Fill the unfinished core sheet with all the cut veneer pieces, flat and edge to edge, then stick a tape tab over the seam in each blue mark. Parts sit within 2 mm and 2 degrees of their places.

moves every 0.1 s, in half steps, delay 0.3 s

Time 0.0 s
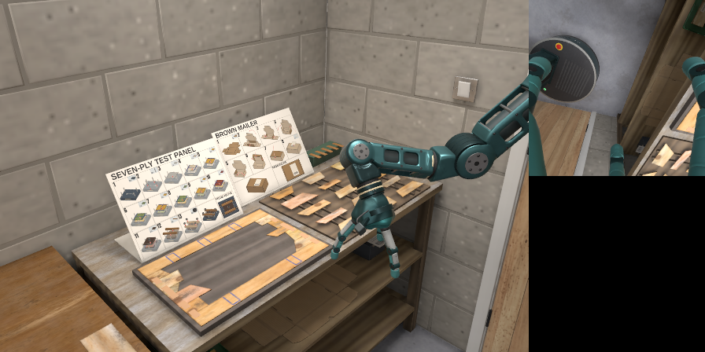C526 R557666477500600500450500587148t500416653i573542653m427542653e614612496

hold
B500500494
B500500479
B500500461
R501500503 B500500453
B500500457
R501500503 B500500472
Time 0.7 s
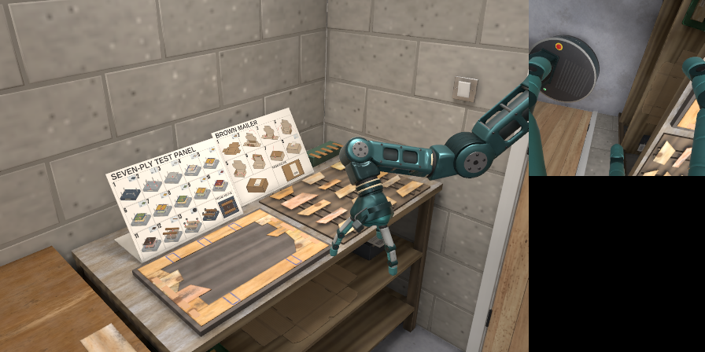C526 R557666484500600500455500589148t500416653i573542653m427542653e615612500

B502500490
R498500495 B510500500
B521500503
B532500502
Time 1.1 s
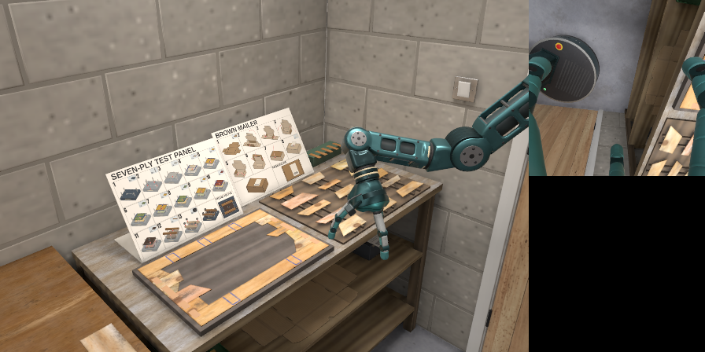C526 R558666496500600500464500593148t500416653i573542653m427542653e617612506

B543500501
B552500500
B558500501
B563500501
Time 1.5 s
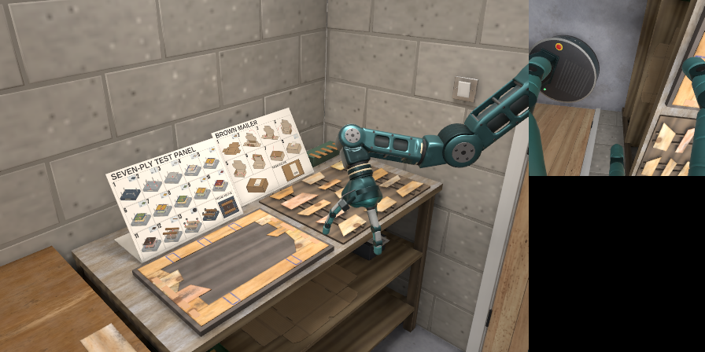C526 R554666503500600501463499593148t500416653i573542653m427542653e614612513

B566500501
B566500501
R501500503 B563500501
B559500501
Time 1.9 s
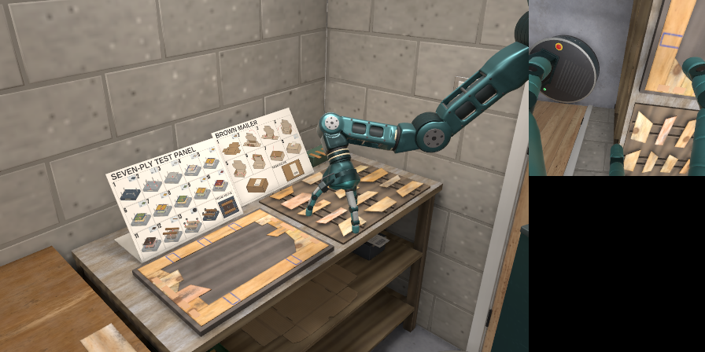C526 R543666531500600500463500593148t500416653i573542653m427542653e602612542

B553500501
B545500501
B535500500
B524500500
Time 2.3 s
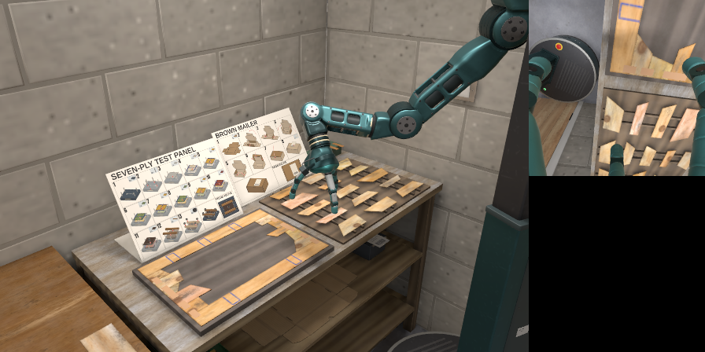C526 R533667556500600500463500593148t500416653i573542653m427542653e592612566

B512500500
B503500506
B499500520
R501498494 B499500536
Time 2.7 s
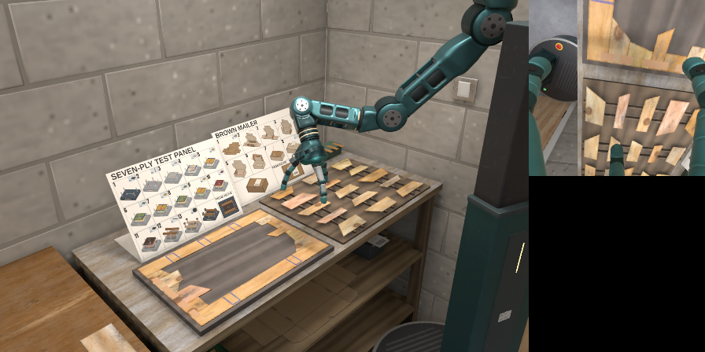C526 R529667566500600500463500593148t500416653i573542653m427542653e588612576

B500500542
B500500534
B500500517
hold
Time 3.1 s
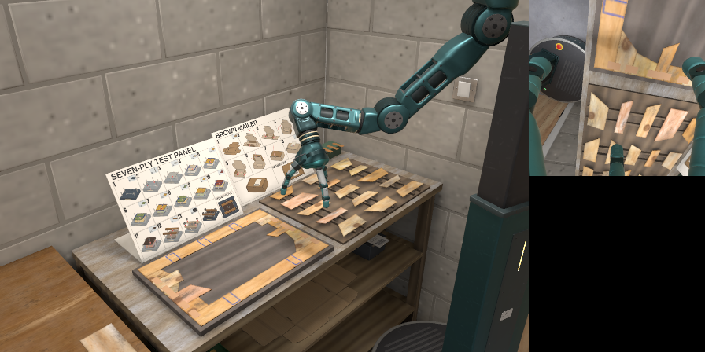C526 R528666554500600500455500589148t500416653i573542653m427542653e586612570

hold
hold
hold
hold
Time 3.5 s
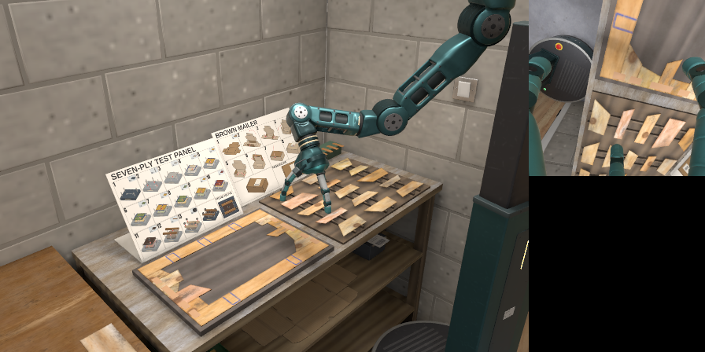C526 R528666550500600500452500588148t500416653i573542653m427542653e586612568

R484500501501500507500t500503500i498499500m502499500
R470500502501498516500t500508500i493496500m507496500
R451496513501486525500t500512500i490494500m510494500
R437494526502472530500t500510500i490495500m510495500
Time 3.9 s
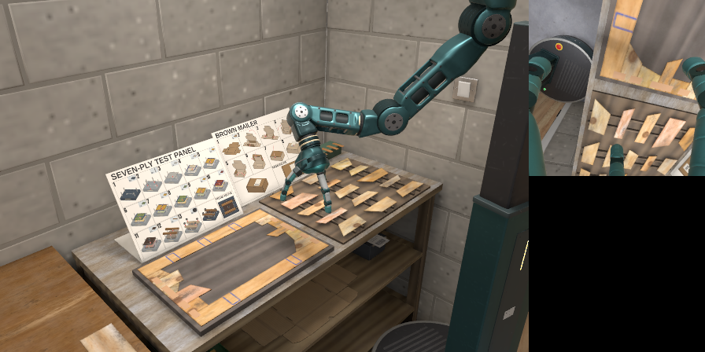C526 R528666550499600500452500588148t500416653i573542653m427542653e586612568

R432492541509458531500t500508500i491495500m509495500
R437490553515450528500t500505500i491495500m509495500
R445488559518444523500t500505500i491495500m509495500
R455488562520442517500t500506500i491495500m509495500
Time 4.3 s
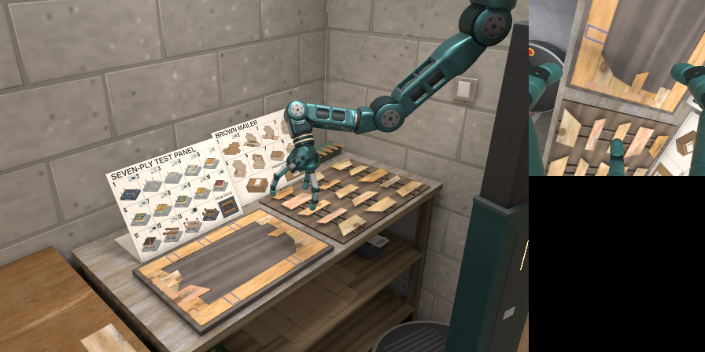C526 R516666554480598500441488580126t500429653i562536653m438536653e583610569

R464486565525440513500t500507500i491495500m509495500
R473486565527438509500t500508500i490494500m510494500
R483486563526438502500t500508500i490494500m510494500
R492486563527438496500t500508500i496498500m504498500
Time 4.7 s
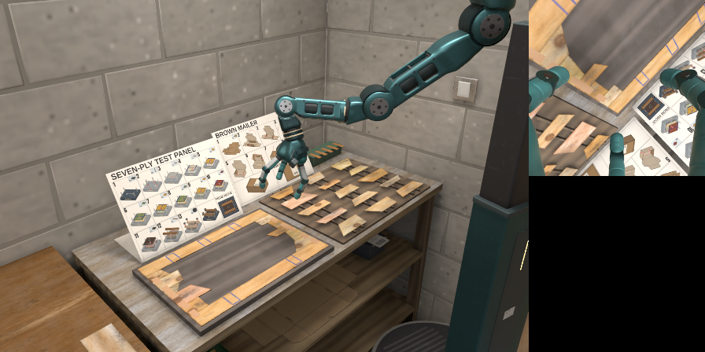C526 R503663569464593501415466541102t500437653i550529653m450529653e575600573

R501486564527438491500t500508500i496498500m504498500
R509488561524438488500t500508500
R515486559523438485500t500500499
R516486560522438484500t500505499i490494498m510494498
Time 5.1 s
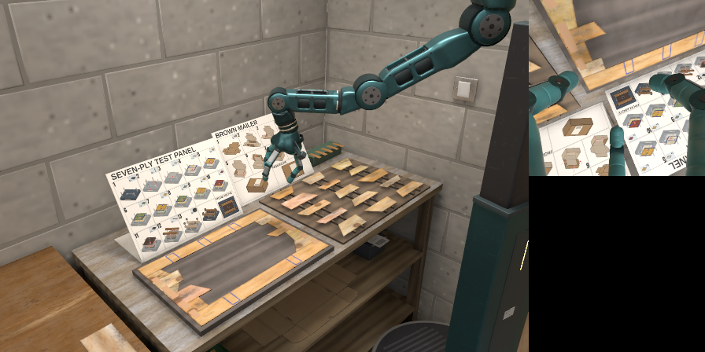C526 R501660582464593502407464497084t500446653i542524653m458524653e571595575

R515486559519436485500t500502500i499499500m501499500
R515486559517436484500t500504500i496498499m504498499
R515488559517436484500t500502500i504502500m496502500
R513488558514434485500
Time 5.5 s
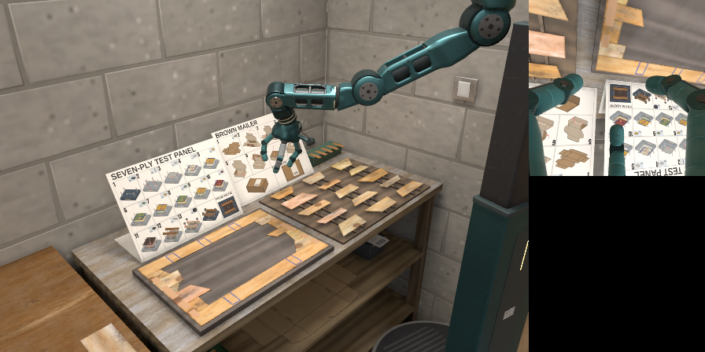C526 R504657597474597502420479444069t500453652i535520652m465520652e570592578

R512488556512434486500
R513486558512434486500
R511486557509434487500
R512486560506432488500
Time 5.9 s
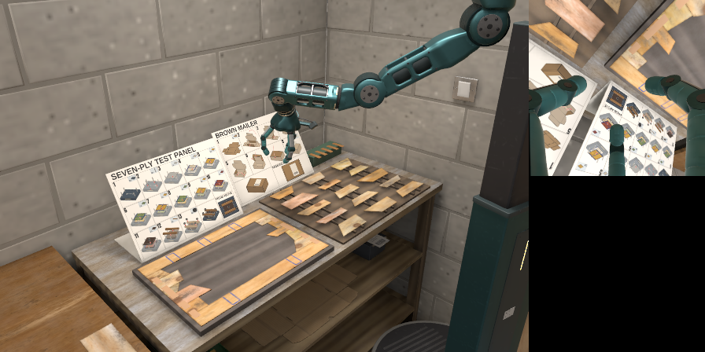C526 R507655608483599502449493414073t500454652i538522652m462522652e572595581

R510486559505432489500
R509486561505432491500
R507484564502434492500
R508484567502434492500
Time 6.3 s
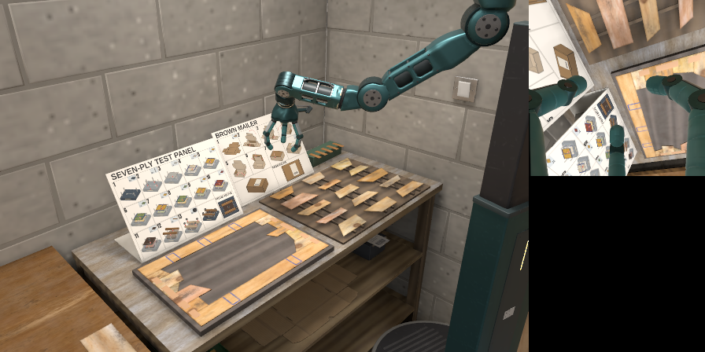C526 R509651622493600501503501400074t500454652i539522652m461522652e578601587

R505484565501438494500
R502486562499444497500
R502490548499456497500
R502494530500472500500
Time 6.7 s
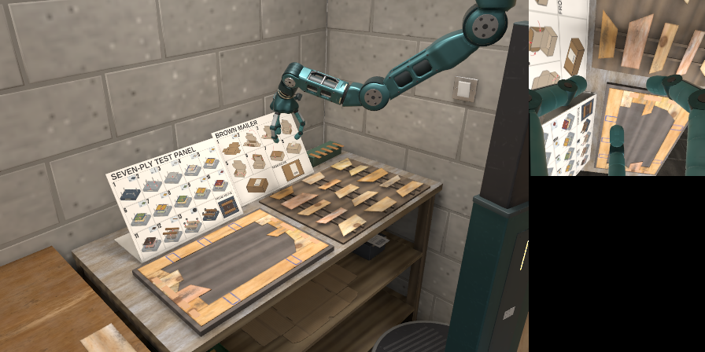C526 R511648636499600500550501413074t500454652i539522652m461522652e581601596

R500496513500486500500
hold
hold
hold
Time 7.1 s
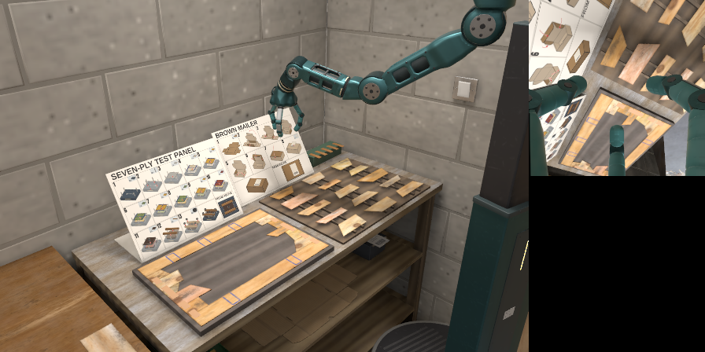C526 R511646644500600500569500427074t500454652i539522652m461522652e581599602

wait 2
R502506501
R500514500e501516498
R500524500e501528498
R500532500e501538498
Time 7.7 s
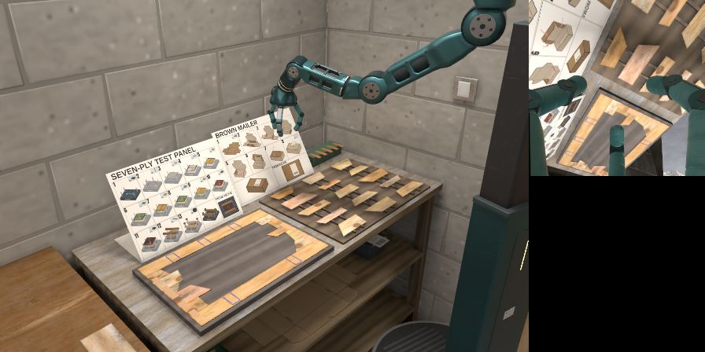C526 R511646644500600500569500427074t500454652i539522652m461522652e581599602

R500540500e501542498
R500548500e501546498
R500556500e501546498
R500552500e503546499
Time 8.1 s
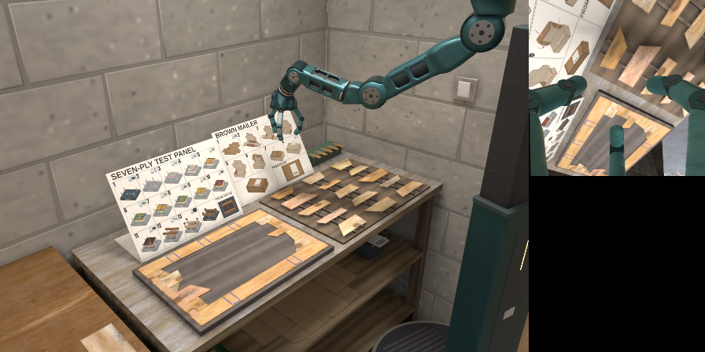C526 R511652644500600500569500427074t500454652i539522652m461522652e581606602

R500548500e503546499
R500544500e501546498
R500544500e501546498
R500544500e501546498
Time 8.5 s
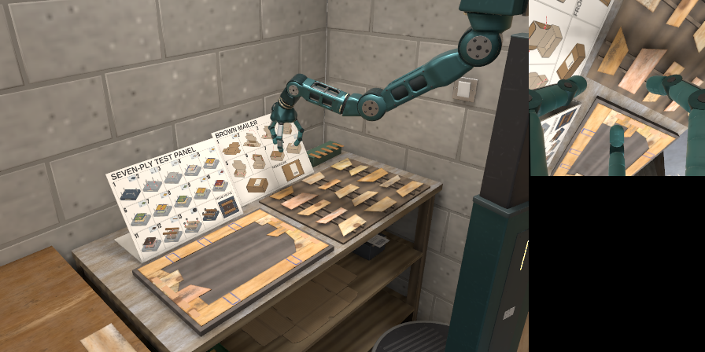C526 R511663644500600500569500427074t500454652i539522652m461522652e582614602

R500544500e500546500
R500544500e500546500
R500546500e501546498
R500546500e501546498
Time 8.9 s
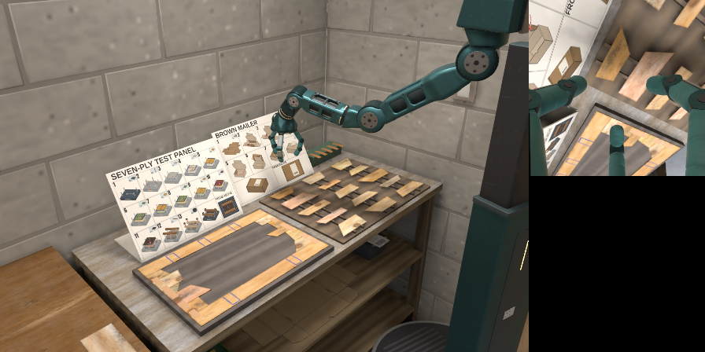C526 R511674644500600500569500427074t500454652i539522652m461522652e582626601

R500546500e501546498
R500544500e500546500
R500544500e500546500
R500544500e501546498
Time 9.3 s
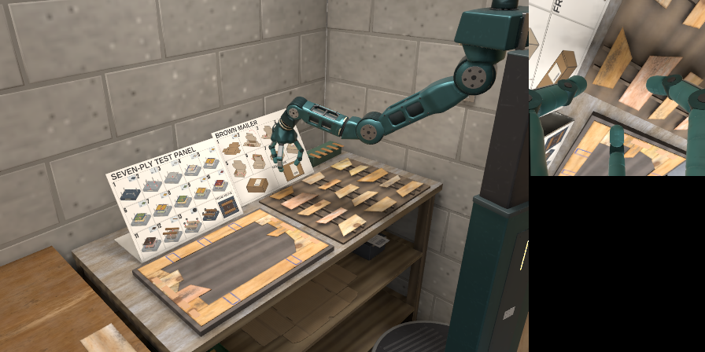C526 R511684643500600500569500427074t500454652i539522652m461522652e581636601

R502546501e503546499
R502542501e503544499
R500542500e500542500
R500542500e500542500
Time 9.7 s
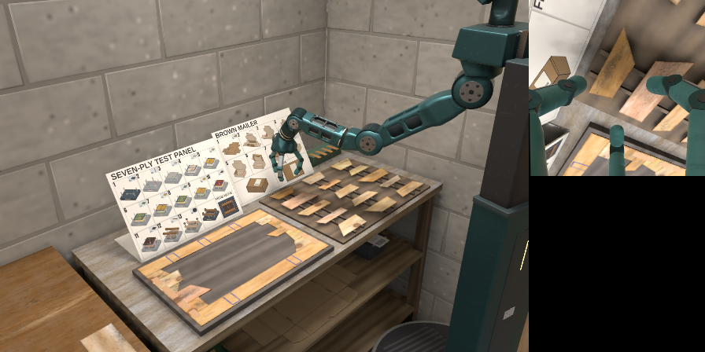C526 R511693643500600500569500427074t500454652i539522652m461522652e582646601

R500538500e500542500
R500530500e500542500
R500518500e500528500
R500508500e500512500
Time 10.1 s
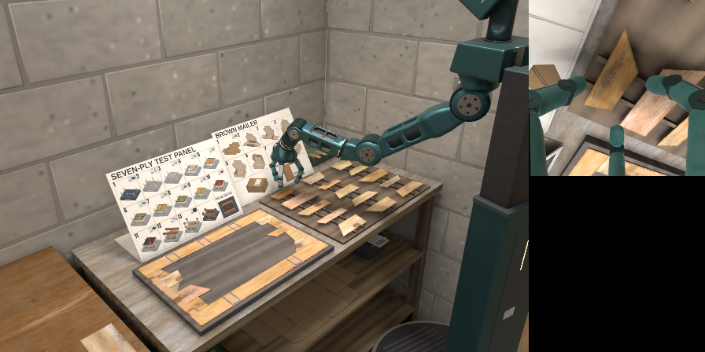C526 R511702644500600500569500427074t500454652i539522652m461522652e582653601

R500502500
hold
hold
R494504499499500502500
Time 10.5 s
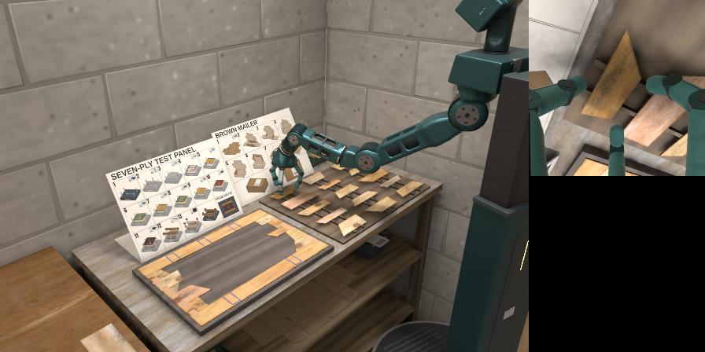C526 R511706644500600500569500427074t500454652i539522652m461522652e581659602

R487506498
R480506499500500504500
R475508496499500506500
R477506497
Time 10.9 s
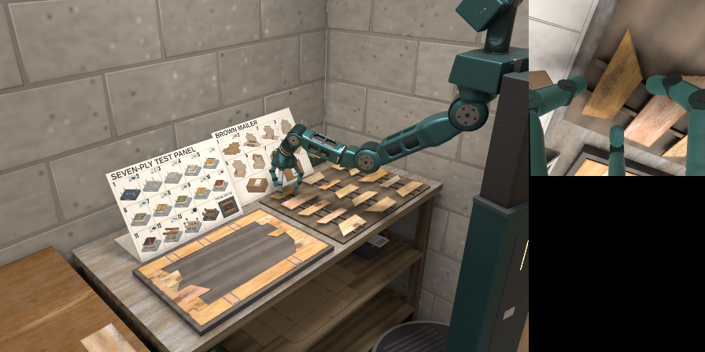C526 R510707643500600499569500427074t500454652i539522652m461522652e581659602

R485504499500500504500
R492502498
R498502499
hold
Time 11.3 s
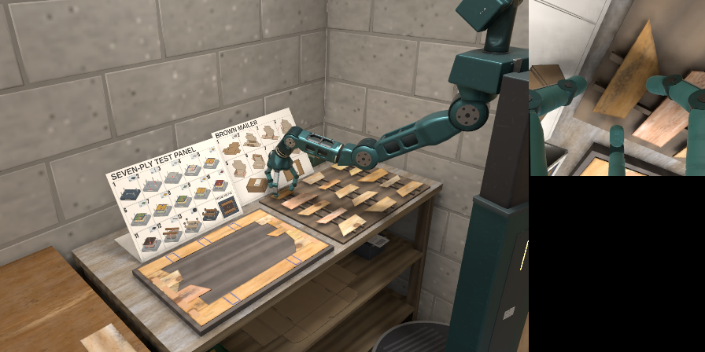C526 R505708643496600499569502427074t500454652i539522652m461522652e579655602

hold
R500502500
R500504500
R500506500
R500506500
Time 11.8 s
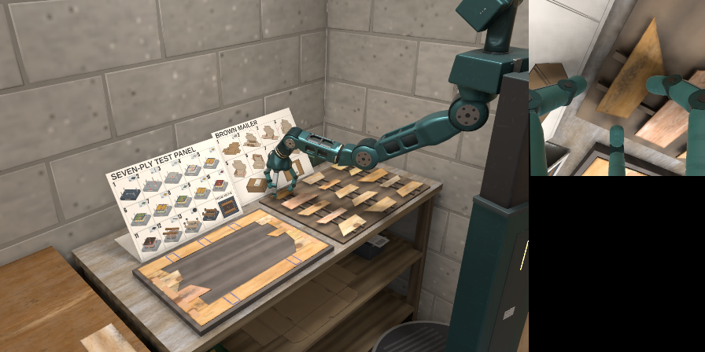C526 R505708643495600499569502427074t500454652i539522652m461522652e579656602

R500506500
R500508500
R500508500i500500501
R500512500
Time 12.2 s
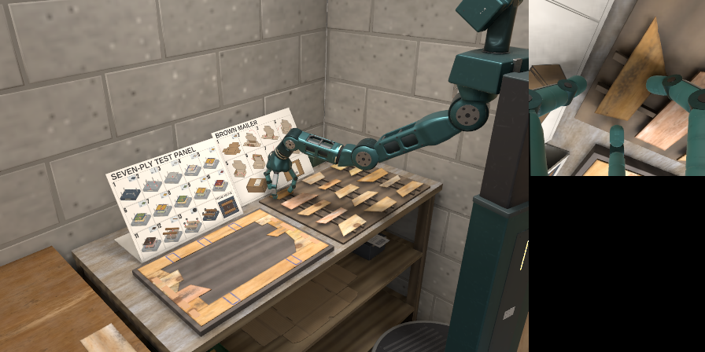C526 R505709643496600499569502427074t500454652i539522652m461522652e579656602

R500500500
hold
hold
hold
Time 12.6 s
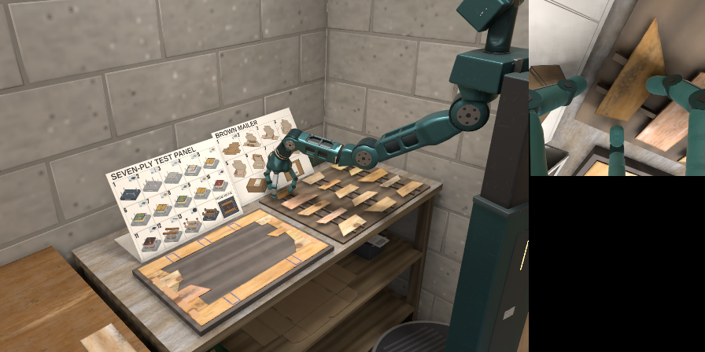C526 R505709643496600499569502427073t500454652i539522652m461522652e579655602

hold
Ri501500500
R500500500500500500500
R500496500
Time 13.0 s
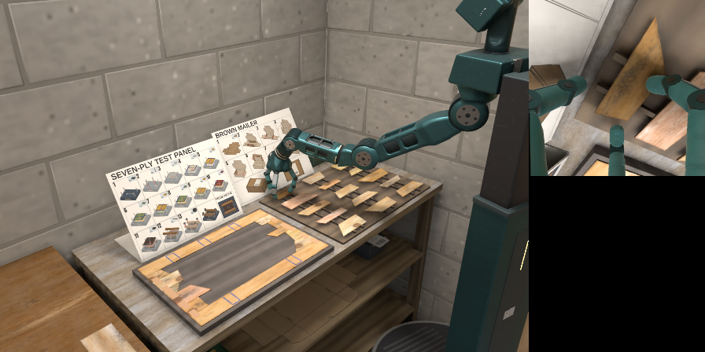C526 R505709643496600499569502427074t500454652i539522653m461522652e579655602

R505492498501500498500
R518494496501500494500
R523500494502500492500
R523504494
R516504495
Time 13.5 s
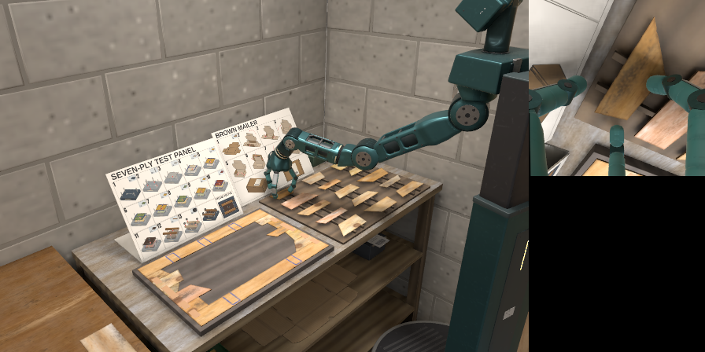C526 R506708642497600499569502427074t500454652i539523652m461522652e579656601

R507506499
R502508501
R500508500
R500506500
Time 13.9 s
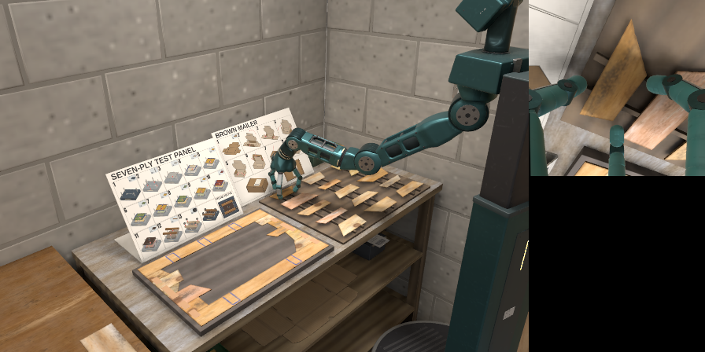C526 R510709641500600500569500427074t500454652i539523652m461522652e581660600

hold
hold
Rt500502500i498499500m502499500
Rt500508500i493496500m507496500
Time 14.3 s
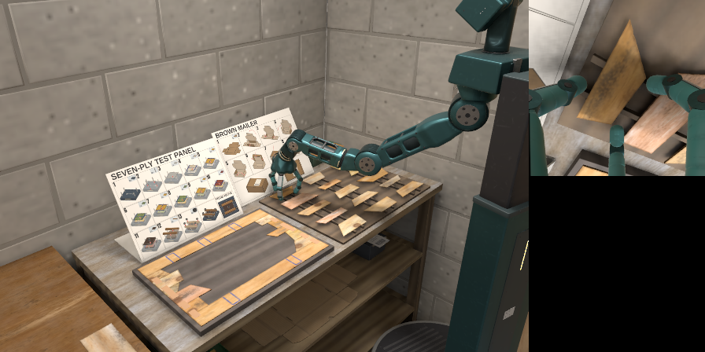C526 R510711642500600500569500427074t500454652i539523652m461522652e582660600

Rt500512500i490494500m510494500
Rt500512500i489494500m510494500
Rt500512500i500500499m510494500
Rt500505500i498499499m504498500
Rt500500499i493496498m503499499
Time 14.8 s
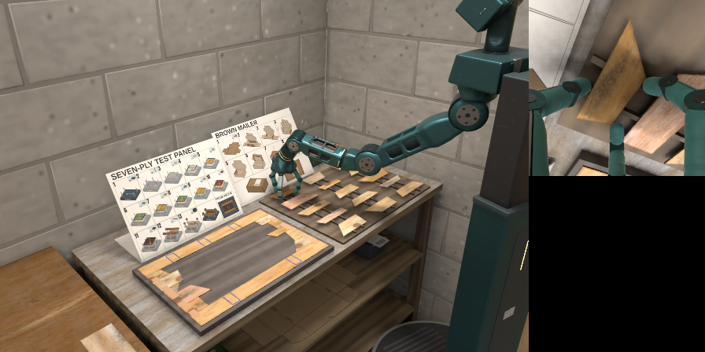C526 R510711642500600500569500427059t500464652i535520653m468518652e582660600

Rt500500498i492495498m503498498
Rt500501499
hold
hold
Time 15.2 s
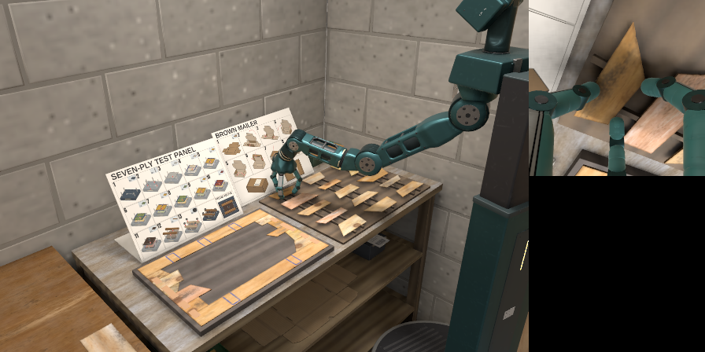C526 R510710642500600500569500427050t500469652i533519652m473516652e582660600

R500496500
R500488500
R499476502
R500466500
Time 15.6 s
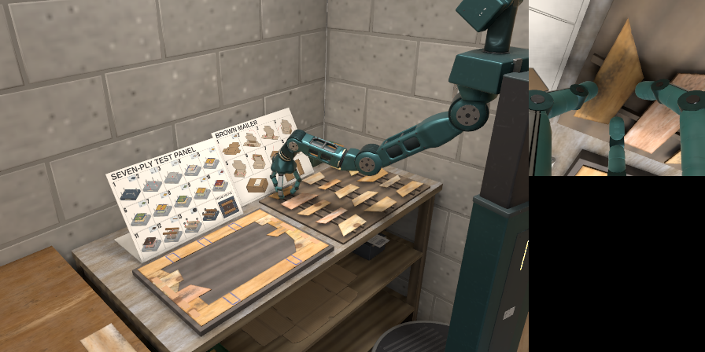C526 R510710641500600500569500427046t500467652i528516651m474515651e582660600

R500462500
R500464500498500499500
R500472500
R500482500
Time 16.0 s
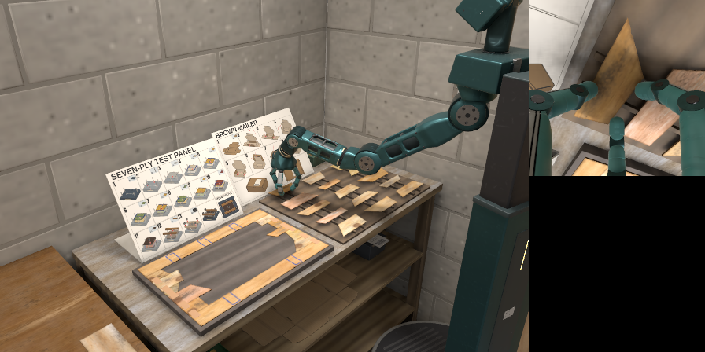C526 R510706642500600500569500427046t500467652i527516651m474515651e581659600

R500490500
hold
hold
hold
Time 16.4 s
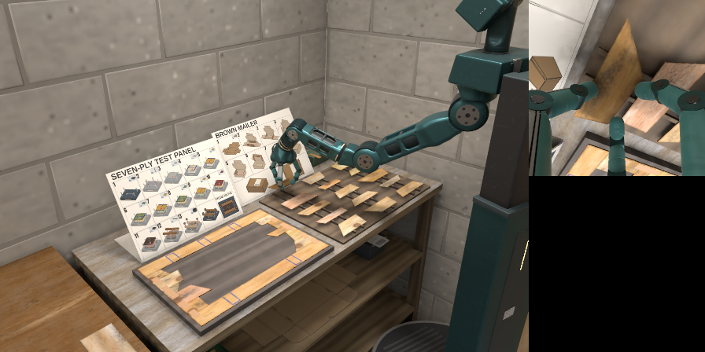C526 R510700641500600499569500427046t500467652i527516651m474515651e580658601

R500496487
R499494466
R498494438
R496494415499502497500
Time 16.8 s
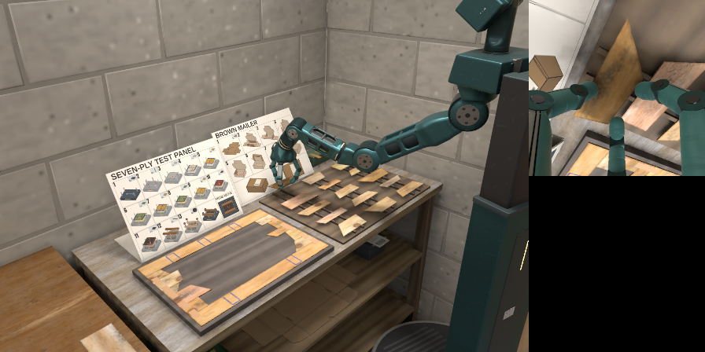C526 R510699641500600499569500427046t500467652i527516651m474515651e580658601

R497494397
R496496390496500498500
R497496388
R497496388497498496500
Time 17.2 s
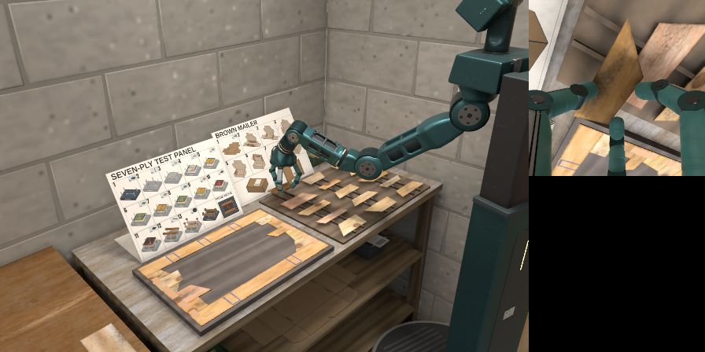C526 R510698623501600499568499427046t500467652i527516651m474515651e580662591

R495498387
R495500387
R496500385498498499500
R495500387496498498500
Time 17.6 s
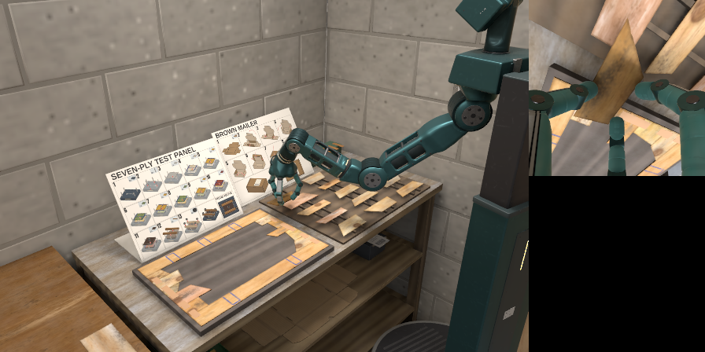C526 R509697599502600498569497427046t500467652i527516651m474515651e580665579

R495502387
R496506390499498497500
R495510387499498497500
R496512390496498498500
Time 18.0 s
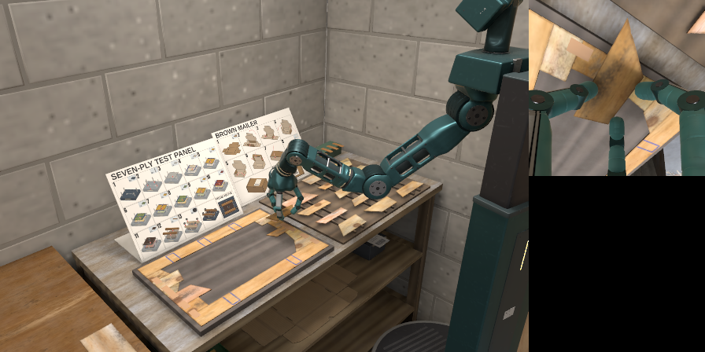C526 R508697574503600497569496428046t500467652i527516651m474515651e579665567

R497516397
R496524411498500499500
R498526438
R499524466
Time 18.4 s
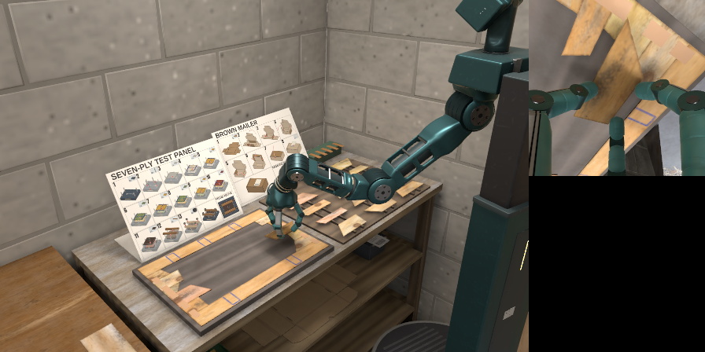C526 R507700551504600496570494429046t500467652i527516651m474515651e578662555

R500516487
hold
hold
hold
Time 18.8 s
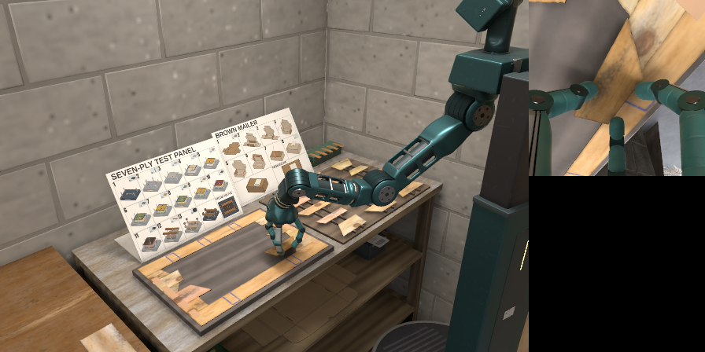C526 R507705541505600495570493429046t500467652i527516651m474515651e578661551

R502506501
R501512503
R499514502
R500514500500502500500
R500512500
